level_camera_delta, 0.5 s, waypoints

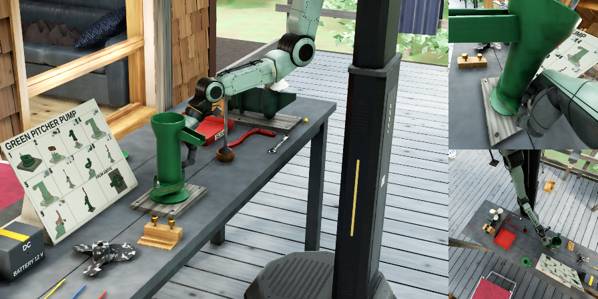R -130 903 2016, 8 97 -23, -95 0 -33, 0, tips 22 41 128, 25 68 131, 8 52 86, -13 49 76. Base. Camera 1761, 0 38 92, 100 -1 0

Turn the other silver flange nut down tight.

R500512501501515500500t501506497i501493497m500500498r500501498 B500500500
